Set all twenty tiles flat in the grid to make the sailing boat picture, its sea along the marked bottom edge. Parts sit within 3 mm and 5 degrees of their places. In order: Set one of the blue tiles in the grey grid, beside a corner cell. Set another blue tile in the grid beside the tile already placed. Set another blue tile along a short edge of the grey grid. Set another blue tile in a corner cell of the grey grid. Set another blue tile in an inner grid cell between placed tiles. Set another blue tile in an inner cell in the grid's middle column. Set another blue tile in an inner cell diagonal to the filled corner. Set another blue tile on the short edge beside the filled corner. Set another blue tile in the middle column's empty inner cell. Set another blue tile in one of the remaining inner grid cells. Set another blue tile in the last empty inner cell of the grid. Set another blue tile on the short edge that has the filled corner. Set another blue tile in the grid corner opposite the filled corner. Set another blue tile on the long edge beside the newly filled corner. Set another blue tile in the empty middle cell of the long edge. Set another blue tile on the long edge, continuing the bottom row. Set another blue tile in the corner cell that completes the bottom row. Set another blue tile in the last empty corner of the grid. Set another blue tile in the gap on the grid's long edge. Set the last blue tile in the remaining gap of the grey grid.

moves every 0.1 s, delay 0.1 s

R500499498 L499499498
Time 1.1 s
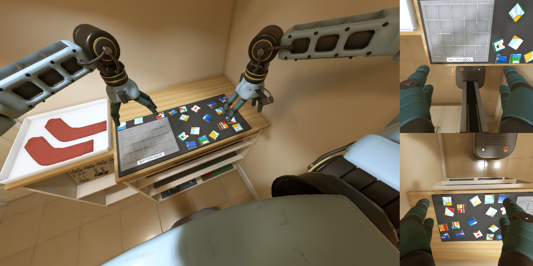C554 R538590341500600500407500463112t519434631i519566631m481566631r481434631e598515297 L442587334500600500593500537112t519566631i519434631m481434631r481566631e401542269

B503500502
B512501508
R499500500 L499500500 B524503517
B534504524
B542505529
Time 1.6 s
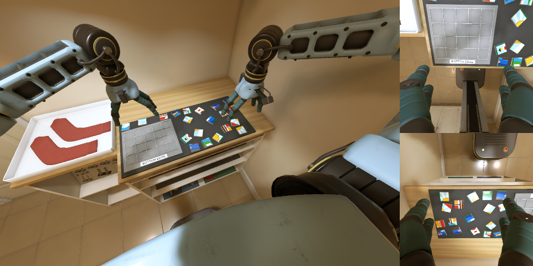C554 R538590342500600500407500463112t519434631i519566631m481566631r481434631e596515299 L442587334500600500593500537112t519566631i519434631m481434631r481566631e400542271

L497502502 B547506533
B548506534
B545505532
B539505528
B531504522
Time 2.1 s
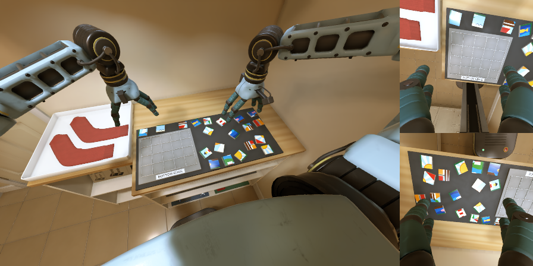C554 R538590340500600499407500463112t519434631i519566631m481566631r481434631e599515295 L442588333500600499593500537112t519566631i519434631m481434631r481566631e401542268

B521502514
B509501506
hold
hold
hold
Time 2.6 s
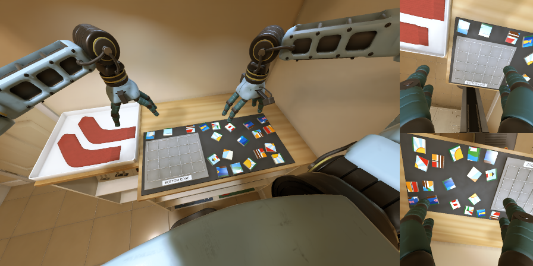C554 R538590340500600500407500463112t519434631i519566631m481566631r481434631e598515296 L442587333500600500593500537112t519566631i519434631m481434631r481566631e401542269

hold
hold
hold
hold
hold
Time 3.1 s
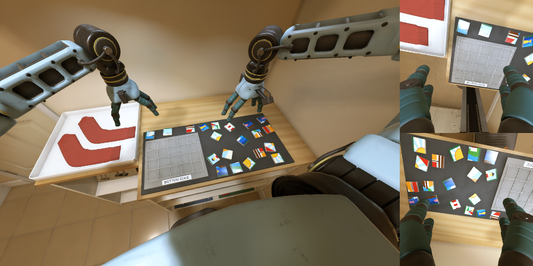C554 R538590341500600500407500463112t519434631i519566631m481566631r481434631e598515296 L442587333500600500593500537112t519566631i519434631m481434631r481566631e401542269

hold
hold
hold
R504502498t500504500i500496500m500496500r500504500 L497500496
R509506495500501500500t500512500i500488500m500488500r500512500 L493499491
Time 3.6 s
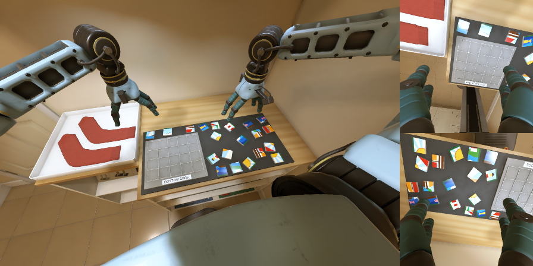C554 R539590341500600500407500463112t519435631i519565631m481565631r481435631e598515296 L442587333500600500593500537112t519566631i519434631m481434631r481566631e401542269

R517511492501502500500t500512500 L488499483
R524516490501503500500t500511500i500489500m500489500r500511500 L482499477
R531521488500503500500t500511500i500490500m500490500r500510500 L476499470
R537527486500503499500t500511500i500489500m500489500r500511500 L471500464
R542532484500504499500t500511500i500489500m500489500r500511500e521513473 L466500459
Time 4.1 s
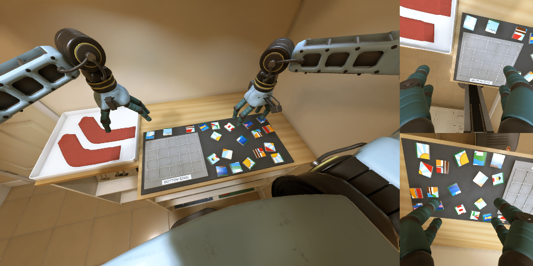C554 R549598338499600500406499466078t519454631i519548632m481548632r481452632e608524290 L434587324500600500593500537112t519566631i519434631m481434631r481566631e392543261

R546536482500504499500t500504500i500490500m500490500r500510500 L463500455
R549538481500505499500t500504500i500497500m500497500r500503500 L460500451
R550540481500505499500t500504500i500496500m500496500r500504500 L458500449
R550541481500505499500t500503499i500496499m500496499r500504499 L457500448
R549542482500505499500t500511498i500481497m500481497r500519497 L458500448
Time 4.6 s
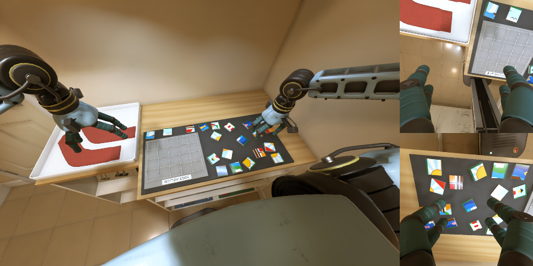C554 R569615331499600500404499473061t519462631i519539631m481539631r481461631e611520280 L418587304500600501593500537112t519566631i519434631m481434631r481566631e378545240

R548544483500505499500t500504499i500495499m500495499r500505499 L459500449
R546545484500505499500t500498500i500502500m500502500r500498500 L460500451
R543546485500504499500t500495501 L463499454
R539545486500503499500 L466500458
R532542489500503499500 L471500463
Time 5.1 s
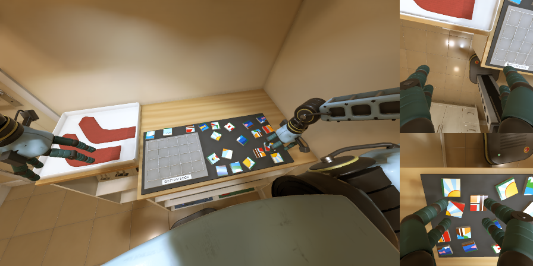C554 R588634325499600500402499479056t519463631i519536631m481536631r481464631e612522280 L402587285500600501593500537112t519566631i519434631m481434631r481566631e374547214

R525537491 L475500469
R516529494501502499500 L481500477
R510522496 L487500484
R505513497 L493500491
hold
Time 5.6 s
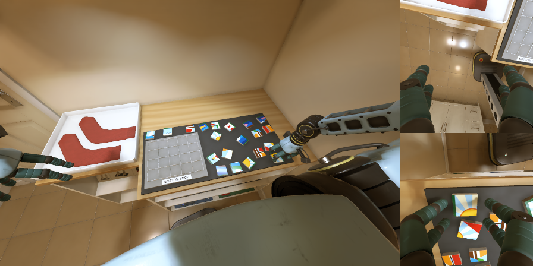C554 R595647323499600500402499481057t519463631i519536631m481536631r481464631e613528283 L394587275500600500593500537112t519566631i519434631m481434631r481566631e375548203

hold
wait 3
R500499500 L500499498
R500498500
hold
hold
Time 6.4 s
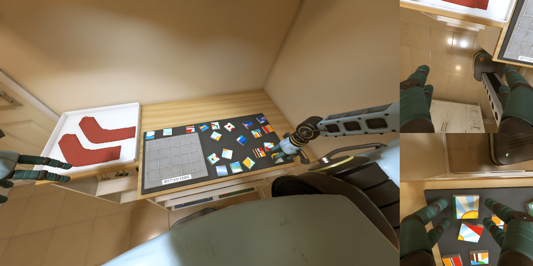C554 R595647323500600500402500481057t519463631i519536631m481536631r481464631e613528283 L394587275500600500593500537112t519566631i519434631m481434631r481566631e375548202

hold
R500504499t500505500i500495500m500495500r500505500
R501508499
R501510498t500505500i500495500m500495500r500505500
R501508499t500505500i500495500m500495500r500505500
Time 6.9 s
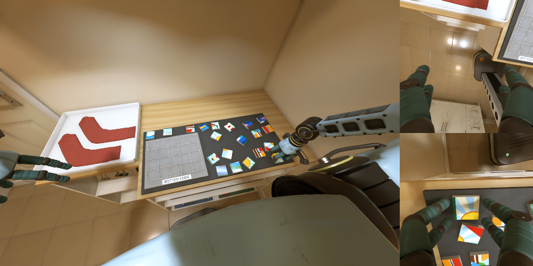C554 R596649323500600500402500481049t519468631i519532631m481532631r481468631e613530284 L394587275500600500593500537112t519566631i519434631m481434631r481566631e375548202

R500505499t500505500i500495500m500495500r500505500
R500503499t500505500i500495500m500495500r500505500
Rt500505500i500495500m500495500r500505500
Rt500501500i500499500m500499500r500501500
Rt500503499i500495499m500495499r500505499
R500501499499500500500t500506498i500491498m500492498r500508498
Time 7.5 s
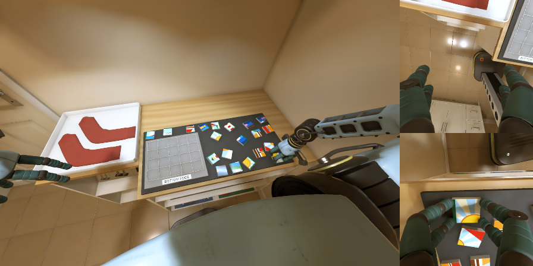C554 R596650323500600500402500481039t519472631i519528631m481528631r481472631e613531285 L394587275500600500593500537112t519566631i519434631m481434631r481566631e375548203

Ri500492498
Rt500506499i500491498m500491498r500509498
Rt500505500i500492499m500492499r500508499
Rt500506499i500491498m500491498r500509498
Rt500507499i500490498m500490498r500511498
R501501499i500490497r500511497
R501495499
R499487499
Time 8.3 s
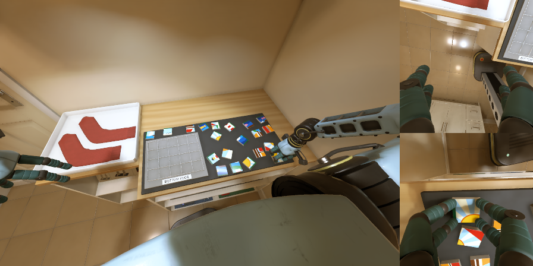C554 R596650323500600500402500481029t519477630i519522630m481522630r481477630e614531285 L394587275500600500593500537112t519566631i519434631m481434631r481566631e375548203

R491478500500497500500
R480473501500494500500
R462475503500488500500
R447480506500483500500
R434488508500479500500
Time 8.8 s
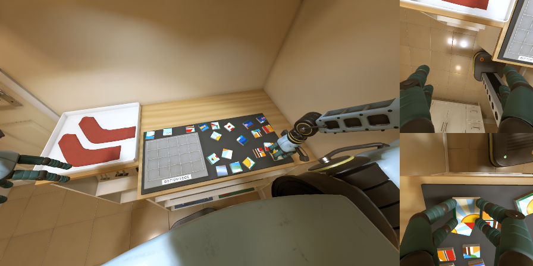C554 R587641324500600499404500473029t519477631i519522630m481522630r481477630e612527284 L394587275500600500593500537112t519566631i519434631m481434631r481566631e375548203

R428495509500478500500
R425498509501477501500
R424499509501476501500
R424499509501476501500
R424499510501476500500e474602521
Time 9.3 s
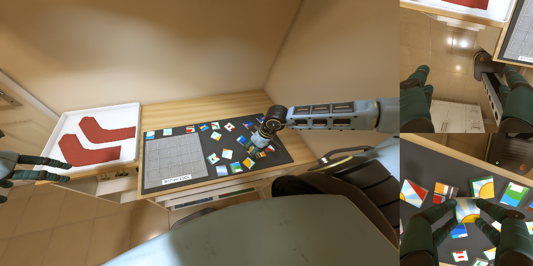C554 R556639327501600499419500442029t519477631i519522630m481522630r481477630e613555291 L394587275500600500593500537112t519566631i519434631m481434631r481566631e375548202

R424500509501477500500
R422499509500476500500
R421499508500476500500
R422499508500475501500
R422499508501475501500
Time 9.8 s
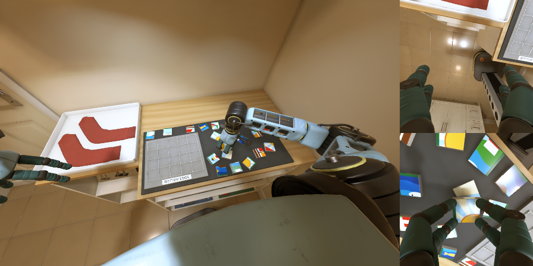C554 R524639332501600499443500418029t519477631i519522630m481522630r481477630e591587303 L394587275500600500593500537112t519566631i519434631m481434631r481566631e375548202

R423499508501475501500
R423499508501476501500
R423500508501476501500
R424500508501476501500
R424500508500476501500
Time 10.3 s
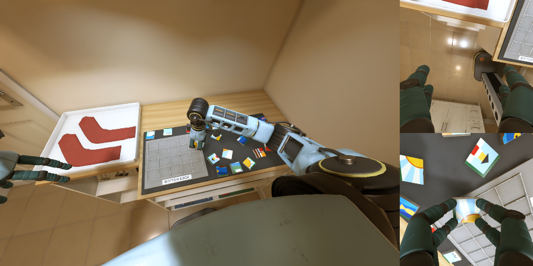C554 R491639336501600500476500403029t519477631i519522630m481522630r481477630e560593313 L394587275500600500593500537112t519566631i519434631m481434631r481566631e376548202

R425500508500476501500
R427501508501476501500
R434503507501479501500
R444505506501482502500
R459509505501487502500
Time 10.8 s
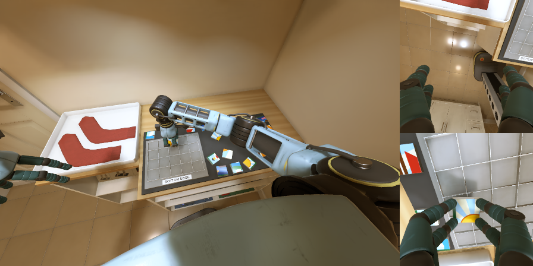C554 R460640339502600499510499401029t519477631i519522630m481522630r481477630e530585314 L394587275500600500593500537112t519566631i519434631m481434631r481566631e376548202

R474511504501491502500 L502499499
R487509502
hold
hold
hold
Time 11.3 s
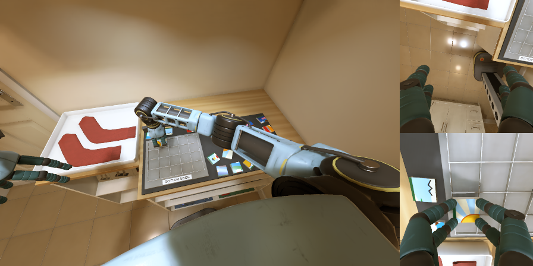C554 R451643341501600500521500402029t519477631i519522630m481522630r481477630e521582311 L394587275500600500593500537112t519566631i519434631m481434631r481566631e376548202

hold
hold
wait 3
R503499499
hold
hold
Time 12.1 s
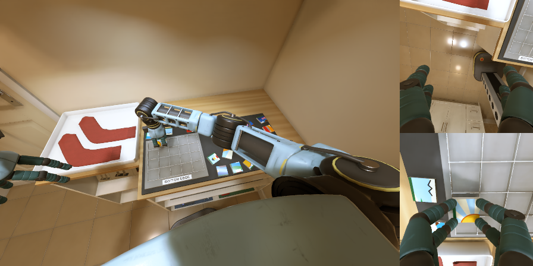C554 R451643341500600500521500402029t519477631i519522630m481522630r481477630e522583312 L394587275500600500593500537112t519566631i519434631m481434631r481566631e376548202

hold
hold
R501504500
R502508501
R502510500
R502508500
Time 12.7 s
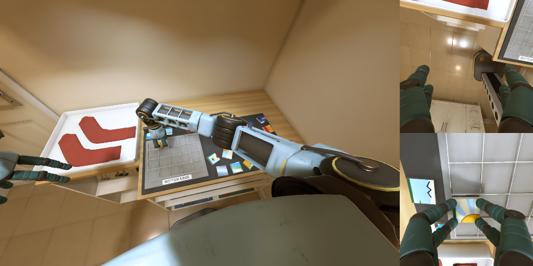C554 R451645341500600500521500402029t519477631i519522630m481522630r481477630e522583311 L394587275500600500593500537112t519566631i519434631m481434631r481566631e376548202

R502506499
R502505499
hold
hold
hold
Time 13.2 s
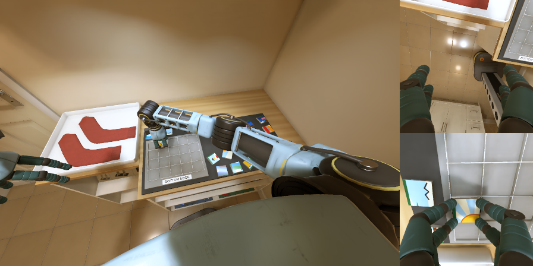C554 R451647341500600500521500402029t519477631i519522630m481522630r481477630e521584311 L394587275500600500593500537112t519566631i519434631m481434631r481566631e376548202

hold
R501500500t500505499i500492498m500492498r500508498
R501498500t500497500i500501500m500501500r500499500
R502492500t500489501i500511501m500511501r500489501
R504486501500502500500t500486501i500515501m500515501r500486501
R515482505500508500500t500489500
R527482510500516500500r500493500
R543486517499526500500
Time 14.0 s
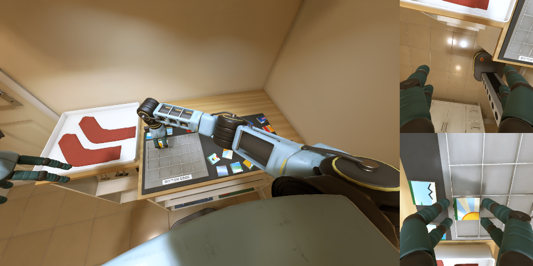C554 R454643342500600500516500401055t519464631i519535631m481535631r481465631e526584313 L394587275500600500593500537112t519566631i519434631m481434631r481566631e376548202

R554491523499534500500e544511510
R563495527499540500500e548513507
R567498529500543500500
R569499529500544499500
R569500530500544499500
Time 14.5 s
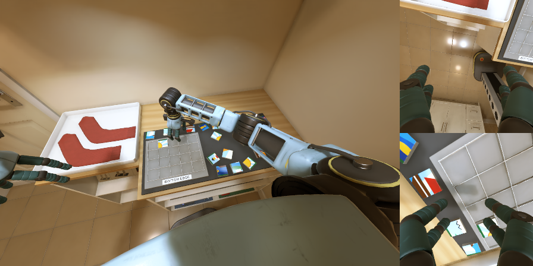C554 R477639353499600500463500407058t519463631i519537631m481537631r481463631e547588316 L394587275500600500593500537112t519566631i519434631m481434631r481566631e376548202

R569500530500544499500
R569500530500544500500
R569501529500544500500
R567503528500543500500
R559508525500538499500
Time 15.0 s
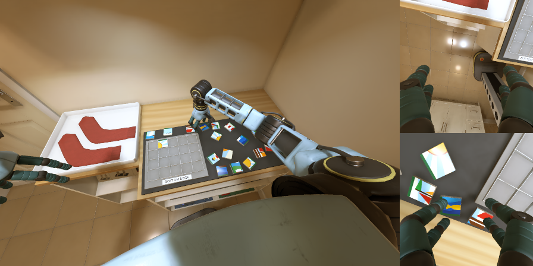C554 R508640367499600500411499454058t519463631i519537631m481537631r481463631e565589315 L394587274500600500593500537112t519566631i519434631m481434631r481566631e376548202

R549513521500531499500
R534516514500522499500
R521516508500513500500
R510512503501506500500
hold
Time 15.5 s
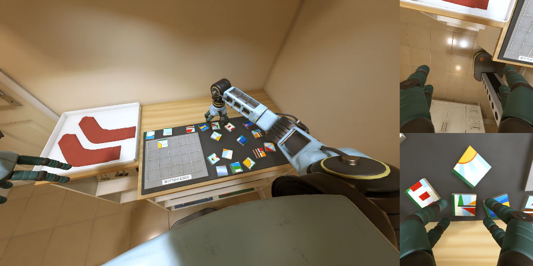C554 R522646373500600499401499484058t519463631i519537631m481537631r481463631e570589313 L394587275500600500593500537112t519566631i519434631m481434631r481566631e376548202

hold
R501500499500500500500
hold
hold
R500503499t500505500i500495500m500495500r500505500
R499507499
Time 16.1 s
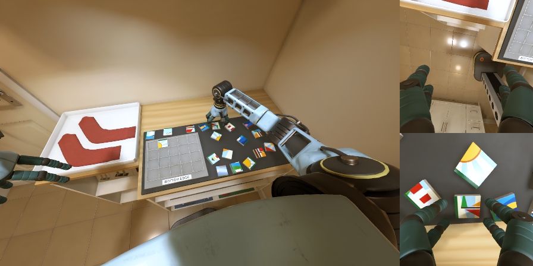C554 R523647373500600500401500485058t519463631i519537631m481537631r481463631e570590313 L394587275500600500593500537112t519566631i519434631m481434631r481566631e376548202

R499509498t500505500i500495500m500495500r500505500
R500509498500501500500t500505500i500495500m500495500r500505500
Rt500505500i500495500m500495500r500505500
R501503499t500505500i500495500m500495500r500505500
Rt500505500i500494500m500494500r500505500
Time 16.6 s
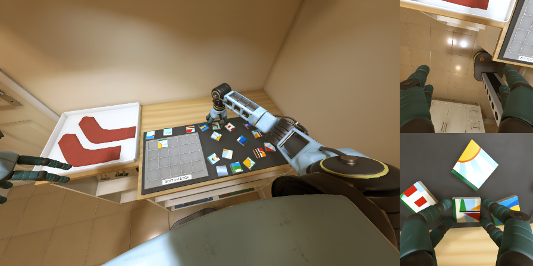C554 R522650373500600499401500486042t519472631i519530631m481530631r481471631e569590313 L394587275500600500593500537112t519566631i519434631m481434631r481566631e376548202

Rt500502500i500494500m500494500r500505500
Rt500502500i500496499m500496499r500504499
Rt500506499i500491498m500490498r500510498
Rt500508498i500489497m500489497r500511497
Rt500508498i500489497m500488497r500511497
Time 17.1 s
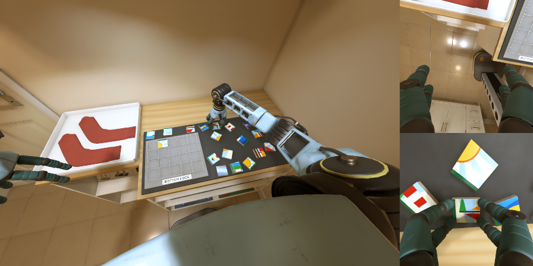C554 R522650373500600500401500486030t519477631i519523630m481523631r481477630e569590313 L394587275500600500593500537112t519566631i519434631m481434631r481566631e376548202

Rt500507498i500489497m500489497r500512497
R501500499t500508498i500488497m500488497
R501495499
R499487499500499499500
R493478496500494500500m500488496
R483473491500486500500
R468475483500474500500
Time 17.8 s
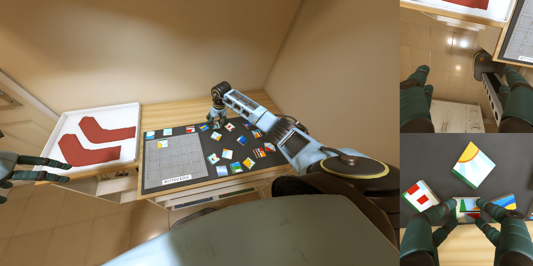C554 R521645372500600500402500482029t519478630i519523631m481523631r481478631e570589313 L394587274500600500593500537112t519566631i519434631m481434631r481566631e376548202

R453481476500463500500e480500505
R442489470500454500500
R435494467500449500500
R433498466500446500500
R432499466500446500500
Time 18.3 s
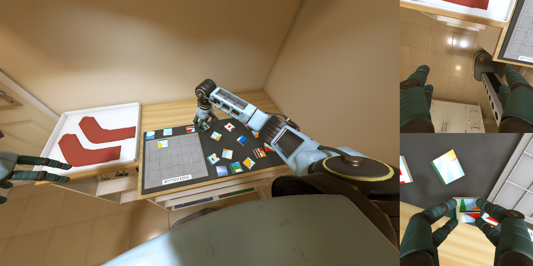C554 R499639362501600500429501430029t519478630i519523631m481523631r481478631e558589316 L394587275500600500593500537112t519566631i519434631m481434631r481566631e376548202

R433499466500446501500
R435500466500448501500
R442503470500453501500
R451505474500460500500
R464508481500470500500
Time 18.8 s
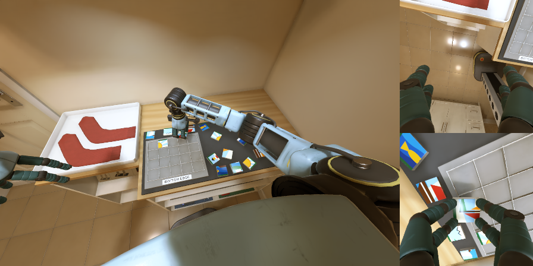C554 R472640348501600500497500400029t519478630i519523631m481523631r481478631e540586317 L394587275500600500593500537112t519566631i519434631m481434631r481566631e376548202

R476509487500480501500
R488507493500489501500
hold
hold
hold
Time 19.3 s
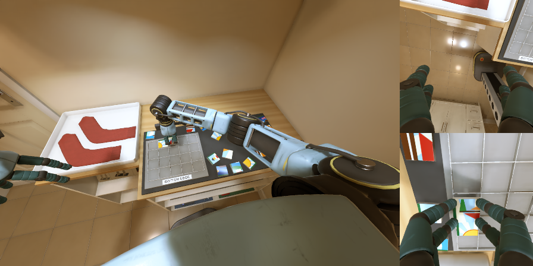C554 R463643344501600500521500402029t519478630i519523631m481523631r481478631e534586315 L394587275500600500593500537112t519566631i519434631m481434631r481566631e376548202

hold
R502503498
R503507498500501501500
R504509498
R503508499
